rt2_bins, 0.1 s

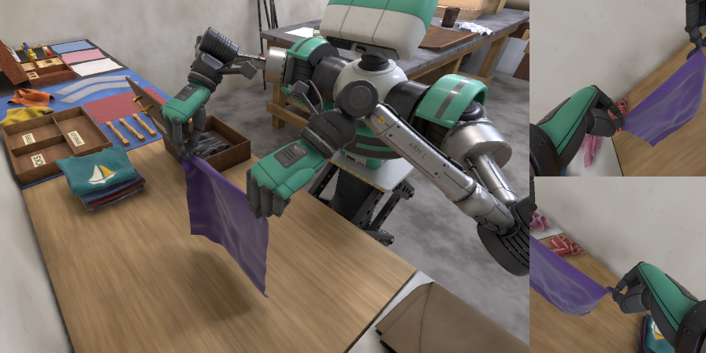R 530 -107 289, 14 8 -99, 98 15 15, 0, tips 15 47 121, 16 55 124, 7 45 63, -10 43 56, -22 42 51. L 523 122 287, 15 -9 -98, -97 18 -17, 0, tips 15 -42 124, 17 -53 125, 6 -46 62, -10 -44 55, -22 -43 50. Base. Camera 749 384 641, -51 -59 -63, -75 66 0

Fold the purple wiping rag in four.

0 119 128 128 129 132 128 255 128 128 128 128 128 128 128 128 128 128 128 128 128 128 128 121 128 128 128 131 128 255 128 128 128 128 128 128 128 128 129 128 128 128 129 129 129 128 128 128
